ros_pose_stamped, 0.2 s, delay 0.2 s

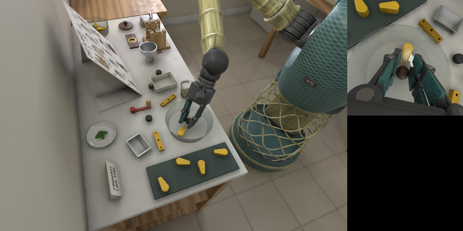R 790 -185 889, 54 15 -83, 27 -96 1, 25. Base. Camera 1090 70 1483, -38 -43 -82, -78 63 3
pose: {position: {x: 0.7896, y: -0.1855, z: 0.8887}, orientation: {x: -0.947, y: -0.133, z: -0.290, w: 0.037}}
gripper: {position: 0.0254}
base: {forward: 0.0000, left: 0.0000, turn_left: 0.000}

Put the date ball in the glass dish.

pose: {position: {x: 0.7912, y: -0.1852, z: 0.8757}, orientation: {x: -0.947, y: -0.133, z: -0.290, w: 0.037}}
gripper: {position: 0.0236}
base: {forward: -0.0001, left: 0.0000, turn_left: 0.000}
